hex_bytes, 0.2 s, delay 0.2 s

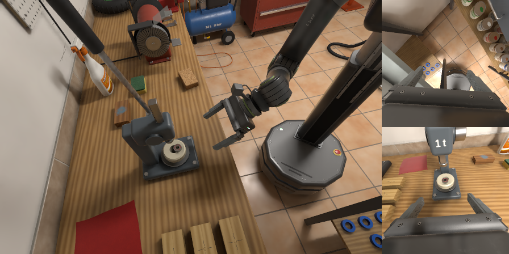R 11 508 310, -80 57 -17, -21 0 98, 110. L 496 538 -90, 0 100 0, -83 0 55, 110. Camera 640, -9 84 54, 99 11 0

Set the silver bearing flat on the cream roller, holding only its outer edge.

done
